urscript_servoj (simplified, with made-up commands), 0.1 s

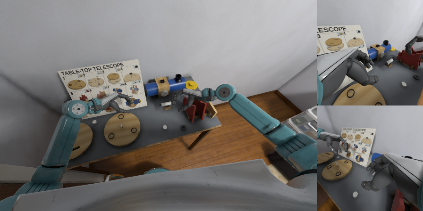R joints 21 44 -29 104 81 -51 11, 439 -146 168, -25 63 -74, 93 38 1, 37, tips 15 21 124, 24 73 125, 6 73 125. L joints 15 21 -13 106 56 -64 19, 463 102 170, -14 -68 -72, -98 21 -1, 37, tips 15 -21 124, 24 -72 125, 7 -73 125. Torso joints 333. Base. Camera 130 -9 654, 55 -7 -83, -13 -99 0
right: servoj([0.3743, 0.7650, -0.4975, 1.8090, 1.4186, -0.8939, 0.1904])
right: rq_move(157)
right: set_thumb([0.015, 0.021, 0.124])
right: set_index([0.024, 0.073, 0.125])
right: set_middle([0.006, 0.073, 0.125])
left: servoj([0.2551, 0.3609, -0.2194, 1.8562, 0.9778, -1.1126, 0.3292])
left: rq_move(158)
left: set_thumb([0.015, -0.021, 0.124])
left: set_index([0.024, -0.072, 0.125])
left: set_middle([0.007, -0.073, 0.125])
set_torso([0.333])
set_base([0.000, 0.000, 0.0000])

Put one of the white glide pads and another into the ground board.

right: servoj([0.3934, 0.7414, -0.5719, 1.8398, 1.2927, -0.8967, 0.1358])
right: rq_move(158)
right: set_index([0.024, 0.072, 0.125])
right: set_middle([0.006, 0.072, 0.125])
left: servoj([0.2966, 0.4507, -0.2108, 1.7575, 1.1473, -1.1209, 0.0840])
left: rq_move(157)
left: set_middle([0.007, -0.072, 0.125])
set_base([0.000, 0.000, 0.0003])
